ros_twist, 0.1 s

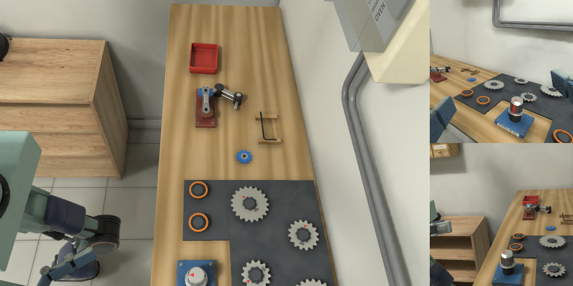R 318 -146 176, 83 56 -7, 55 -77 31, 138. Base. Camera 447 -259 769, 6 55 -84, 100 -2 6

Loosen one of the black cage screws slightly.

twist: {linear: {x: 0.000, y: 0.000, z: 0.000}, angular: {x: 0.00, y: 0.00, z: 0.00}}
gripper: {position: 0.138}
cmd_vel: {linear: {x: 0.017, y: 0.009}, angular: {z: 0.00}}
